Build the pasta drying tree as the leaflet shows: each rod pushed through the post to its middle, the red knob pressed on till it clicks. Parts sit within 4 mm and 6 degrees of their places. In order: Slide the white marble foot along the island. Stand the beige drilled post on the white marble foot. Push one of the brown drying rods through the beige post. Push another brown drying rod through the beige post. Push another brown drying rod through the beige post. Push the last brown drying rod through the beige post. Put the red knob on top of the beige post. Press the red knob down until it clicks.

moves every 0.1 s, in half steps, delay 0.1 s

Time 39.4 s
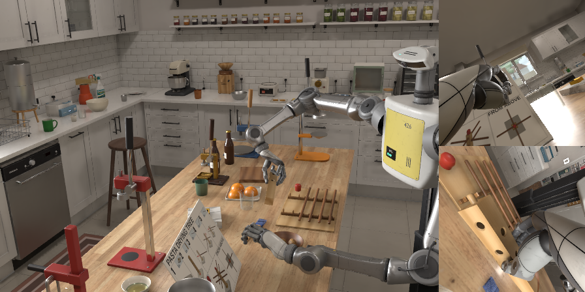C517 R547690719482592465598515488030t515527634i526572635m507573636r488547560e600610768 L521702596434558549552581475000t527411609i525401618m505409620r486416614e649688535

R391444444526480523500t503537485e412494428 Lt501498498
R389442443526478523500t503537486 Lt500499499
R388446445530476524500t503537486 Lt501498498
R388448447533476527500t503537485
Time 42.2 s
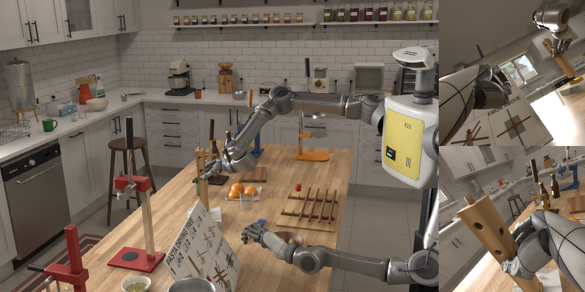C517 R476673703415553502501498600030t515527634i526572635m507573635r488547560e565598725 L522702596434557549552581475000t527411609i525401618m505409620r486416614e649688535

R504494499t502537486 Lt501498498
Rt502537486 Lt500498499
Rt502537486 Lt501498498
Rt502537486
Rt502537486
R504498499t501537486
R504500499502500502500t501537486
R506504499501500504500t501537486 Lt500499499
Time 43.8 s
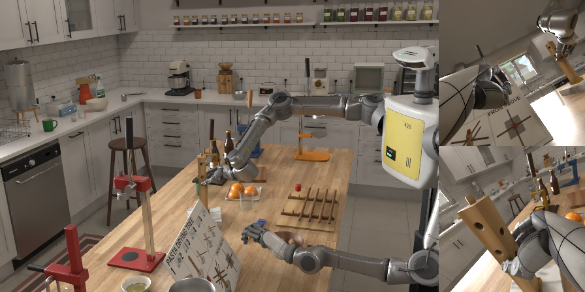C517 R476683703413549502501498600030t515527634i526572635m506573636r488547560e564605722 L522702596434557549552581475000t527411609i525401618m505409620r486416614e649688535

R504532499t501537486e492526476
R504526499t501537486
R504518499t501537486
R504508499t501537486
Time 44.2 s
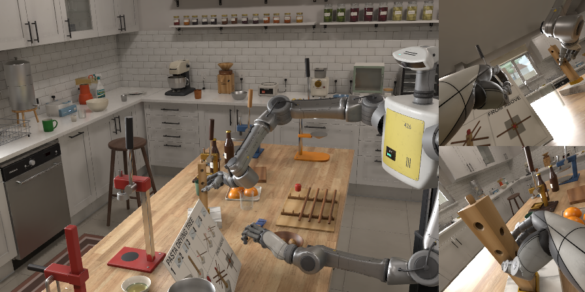C517 R477690703413549502501498600030t515527634i526572635m506573636r488547560e563609719 L521702596434557549552581475000t527411609i525401618m505409620r486416614e649688535

Rt501537486
Rt501537486
Rt501537486
Rt501537486
Rt500520495i499490498m500490497
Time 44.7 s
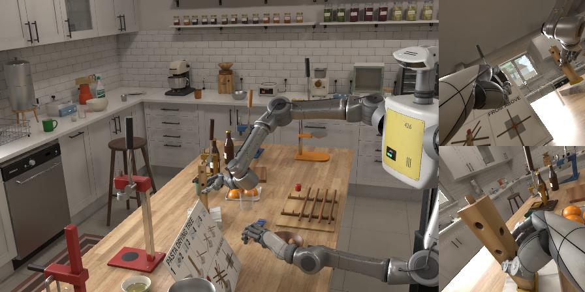C517 R477690703413549502501498600030t515527634i526572635m507573636r488547560e563609719 L522702596434557549552581475000t527411609i525401618m505409620r486416614e649688535

R506500499t500499500i500499500m500499500
R506498499i500501500m500501500
R506498499
R506496499t500501500i500501500m500501500
Rt500500499i500501500 Lt500499498
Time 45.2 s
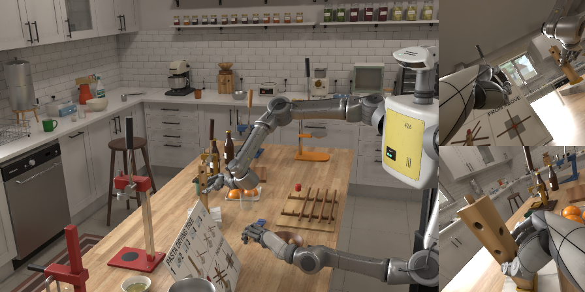C517 R477690703413549502501498600034t514524634i526574635m507575636r488547560e563609719 L522702596434557549552581475000t527411609i525401618m505409620r486416614e649688535

R508494500t499496499i500505499m500504499 Lt501498498
R508494500t499493500i499509500m500508499r500498505 Lt500498499
R515490499t499492500i499510500m500510499r500499505 Lt501498498
R523486498m500507500r501499506 Lt500499498
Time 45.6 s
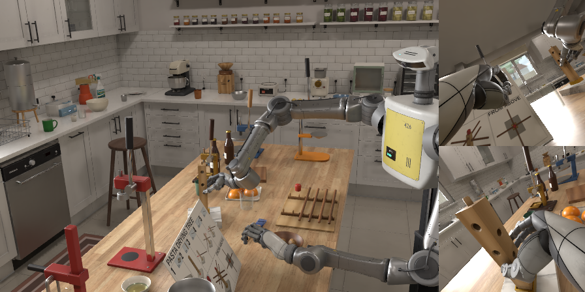C517 R478690703413549502501498600042t514521633i526579635m507579635r488546561e563609720 L522702596434557549552581475000t527411609i525401618m505409620r486416614e649688535

R536478501t500498500r501499505 Lt501498498
R548474505498502500500r500499505 Lt500498499
R562472518495510495500r500499504 Lt501498498
R575474535488518489500r500499502 Lt500498498
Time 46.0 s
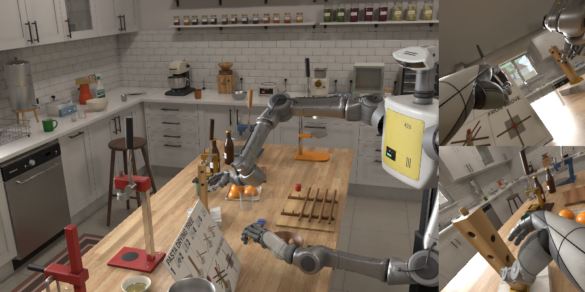C517 R486686703413550503502499600054t513516634i525586635m507586635r489544570e566603726 L522702596434557549552581475000t527411610i525401618m505409620r486416614e649688535

R585478554483528484500
R593482567478536479500
R600486573474542477500
R604488572474544475500
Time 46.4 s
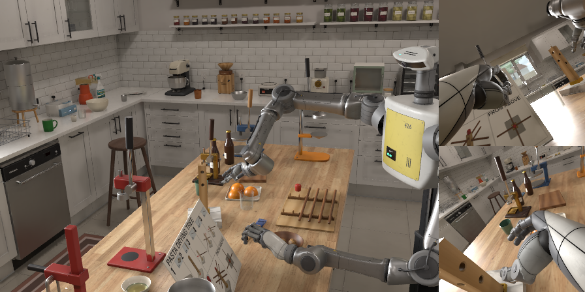C517 R502682713420559511520508598054t513516634i525586635m507586635r489544571e571598736 L522702596434557549552581475000t527411609i525401618m505409620r486416614e649688535

R606488564474544475500
R609490556475546473500
R612494542477546473500e542484547
R615498527477544473500e539486540 Lt500499498
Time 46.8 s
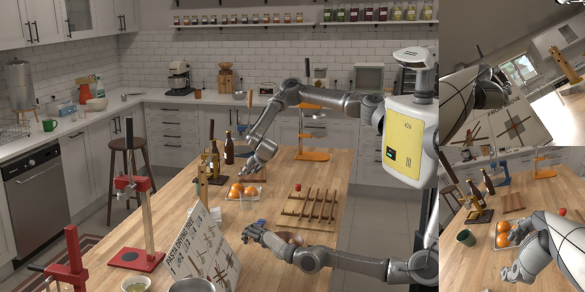C517 R527681728439576522555520581054t513516634i525586635m507586635r489544571e584592753 L522702596434557549552581475000t527411609i525401618m505409620r486416614e649688535

R618504511477544471500e536492536 Lt501498498i500505499
R621510497477546471500 Lt500499498
R621518485477546471500 Lt501498498
R622524473477546471500 Lt500498499
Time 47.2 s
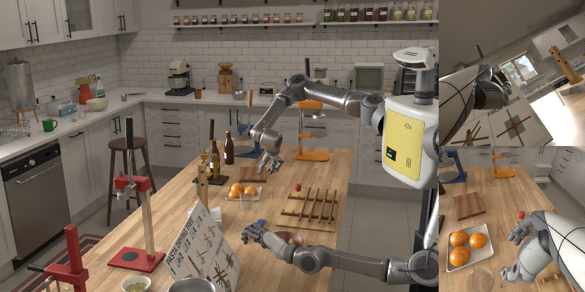C517 R549683730459588524577520560054t513516634i525586635m507586635r489544571e590591759 L522702596434557549552581475000t527411609i525401617m505409620r486416614e649688535

R619532464479546471500 Lt501498498
R616536460479546471500 Lt500498499
R614540457479548471500 Lt501498498
R614544457479548471500e515528515 Lt500499498
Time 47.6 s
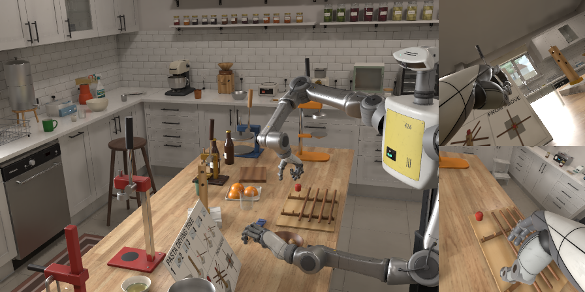C517 R574689723483597520595510530054t513516634i525586635m507586635r489544571e594595763 L522702596434557549552581475000t527411609i525401617m505409620r486416614e649688535

R612546457479548473500 Lt500498498
R610548459479548473500 Lt500499498
R605548462480548476500 Lt501498498
R596544466484544478500 Lt500498499
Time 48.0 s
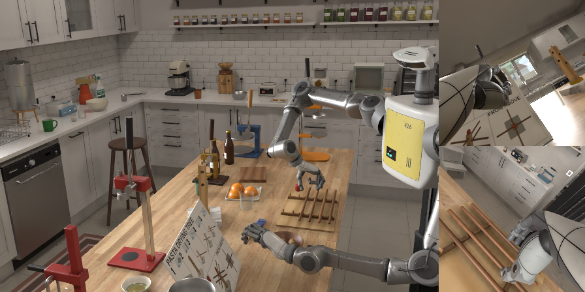C517 R600700712509599506599491492054t513516634i525586635m507586635r489543571e600603768 L522702596434557549552581475000t527412609i525401617m505409620r486416614e649688535

R579536473487536481500 Lt501498498
R554526482490526488500 Lt500498499
R531514490493516493500 Lt500498498
R515506495
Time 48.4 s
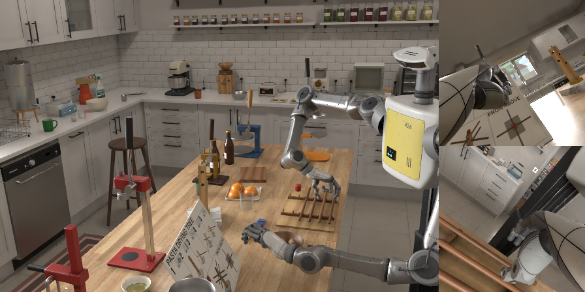C517 R615707707520598495593479471054t513516634i525586635m507586635r489544571e604607770 L522702596434557549552581475000t527411609i525401617m505409620r486416614e649688535

hold
Lt500499498
Lt500498498
Lt500499498
Lt501498498
R502500498 Lt500498499
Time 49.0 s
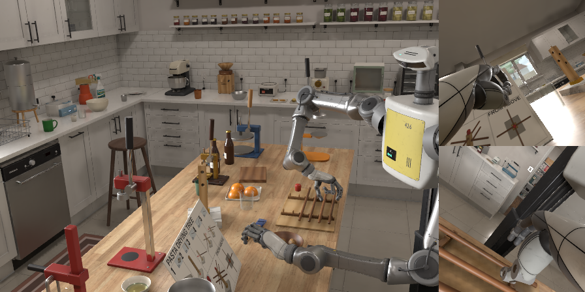C517 R616708707521598494593478470054t513516634i525586635m507586635r489544571e605608771 L522702596434557549552581475000t527412609i525401617m505409620r486416614e649688535

Lt501498498
Lt500498499
Lt500498498
Lt500499498
R502500498t500502500i500499500m500498500 Lt501498498
R502506498t501505500i500495500m500495500 Lt500499498
R504514499t501508500i500492500m500492500 Lt501498498
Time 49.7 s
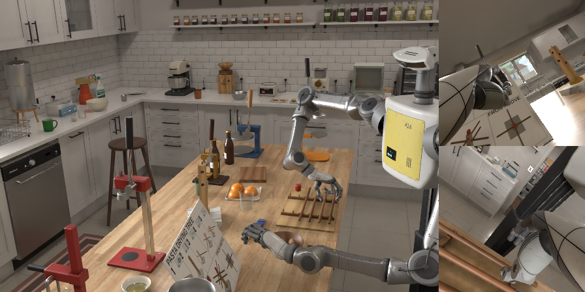C517 R616708707521598494593478470050t513518634i525584635m507583635r489544571e604608770 L522702596434557549552581475000t527412609i525401617m505409620r486416614e649688535

R507526497t502510501i500490500m500490500
R509534498500500502500t502510501i500489500m500489500
R509538496t501509500i500494500m500495500 Lt500498499
R509538496t500503500i500496500m500495500 Lt501498498
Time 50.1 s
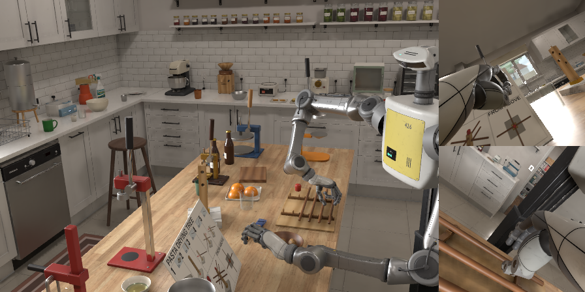C517 R616715706520598493593479470026t515530634i525572635m507571635r489544571e603613769 L522702596434557549552581475000t527412609i525401617m505409620r486416614e649688535

R511532496i501500500m500499500 Lt500498498
R509526498t500506498i500496499m500496498r500500499
R507518497t500501500i500499500m500499500r500500501
R505510497t500503499i500499500m500499500r500500501
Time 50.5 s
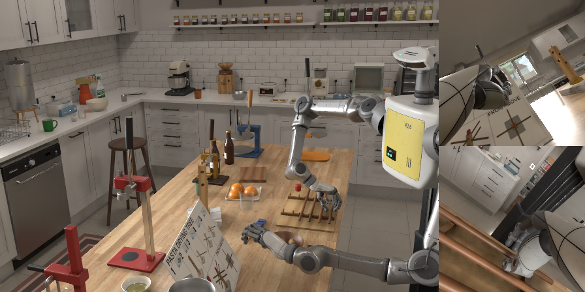C517 R618721706520598493593478470019t516534633i525569635m507568634r489543571e602618768 L522702596434557549552581475000t527412609i525401617m505409620r486416614e649688535

R504504499t500509498i499496499m500496499r500500498
Rt500499500i500499500m500500501r500500499
Rt499500500i500499500m500499500
Rt499495502i501502501m500503501r500500502
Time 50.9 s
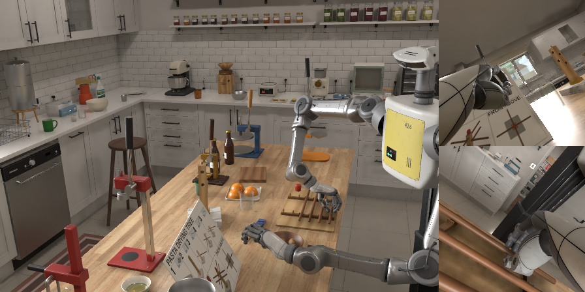C517 R618722706520598493593479470016t516535633i525568635m507567635r489543570e602618768 L522702596434557549552581475000t527412609i525401617m505409620r486416614e649688535

Rr500500501
Rt501505501i500493500m500493500
Rt502513499i499491499m499489498
Ri499490498m499488496
Rt502513497i498489497m499488495 Li500504500
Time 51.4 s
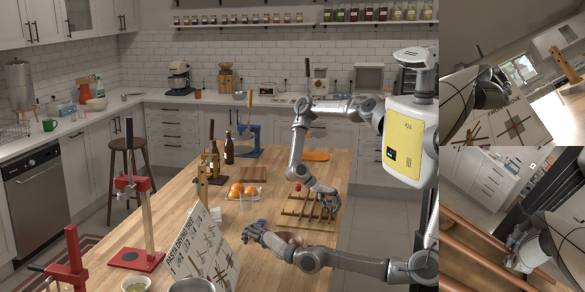C517 R618722706520598493593479470009t516538635i526563635m507563635r489543571e602618768 L522702596434557549552581475000t527412609i525401617m505409620r486416614e649688535

Rt504520494i498489496m499486493
Rt505528490i498490497m499486492
Rt507533488m500486492
Rt507533487
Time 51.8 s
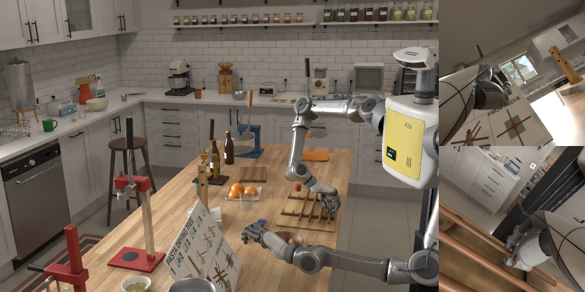C517 R618722706520598493593479470006t516538636i525561635m505560634r489543571e602618768 L522702596434557549552581475000t527412609i525401617m505409620r486416614e649688535

Rt507534485
hold
hold
R502496498
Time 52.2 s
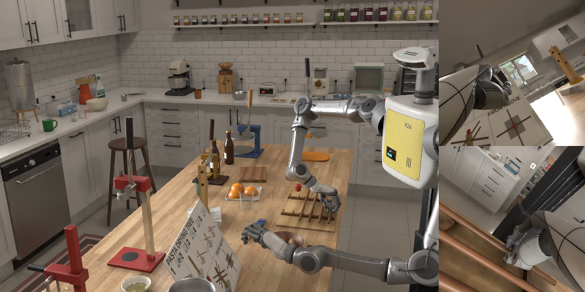C517 R618722706520598493593479470006t517540635i525562636m508562635r489543571e602618768 L522702596434557549552581475000t527412609i525401617m505409620r486416614e649688535

R502490498e495492497
R502474498 Li500505500
R502460498
R502446498
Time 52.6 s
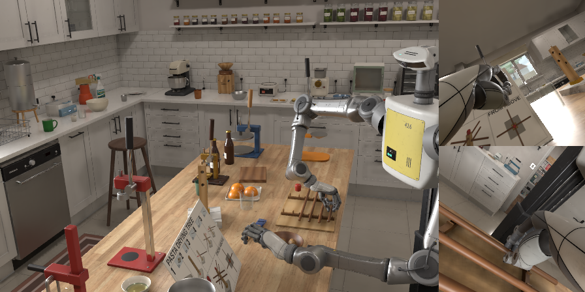C517 R618720706520598493593479470006t517540635i525562636m508562635r489543571e602616768 L522702596434557549552581475000t527412609i525401617m505409620r486416614e649688535

R502442498
R502450498
R502466498
R502482498
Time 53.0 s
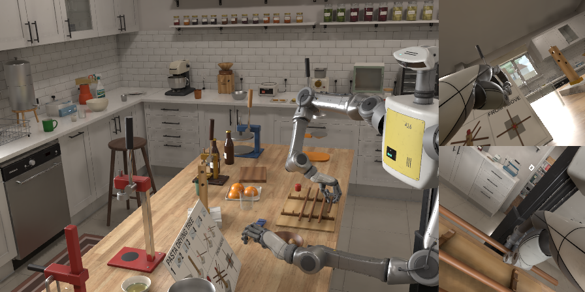C517 R618708706520598493593479470006t517540635i525562636m508562635r489543571e605608771 L522702596434557549552581475000t527412609i525401618m505409620r486416614e649688535

hold
hold
hold
R496494497500494502500
R487488493499486504500
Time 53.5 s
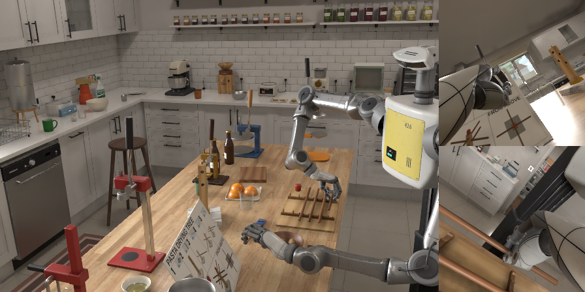C517 R618707706520598493593479470006t517540635i525562636m508562635r489543571e605607771 L522702596434557549552581475000t527412609i525401618m505409620r486416614e649688535

R469478490501474506500
R456470487502462509500
R443462489502454511500
R436458492502450513500
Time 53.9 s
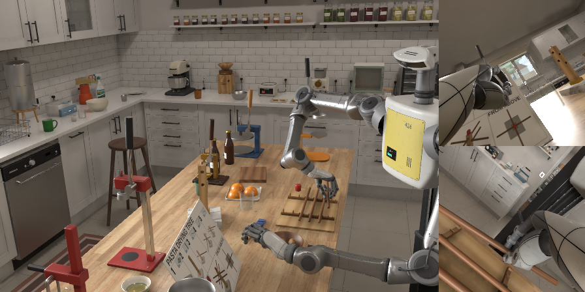C517 R612703705517599496598483486006t517540635i525562636m508562635r489543571e600607768 L522702596434557549552581475000t527412609i525401618m505409620r486416614e649688535

R429458498502448513500e452480462
R424458503500446512500
R420458511500446512500
R419460517500448512500 Lt501497498
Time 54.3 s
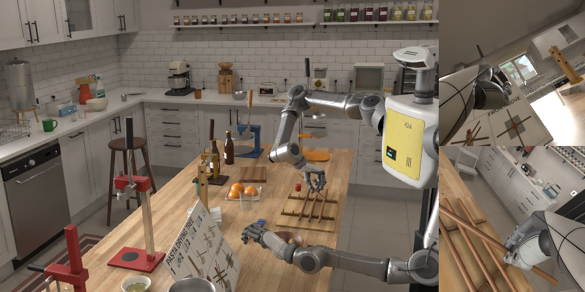C517 R594694705508600501596492527006t517540635i525562636m508562635r489543571e590602760 L522702596434557549552581475000t527412609i525401618m505409620r486416614e649688535

R415462520500448510500 Lt500498499
R414466524498446510500 Lt501497498
R414470524498446510500 Lt500498498
R416476522498446510500
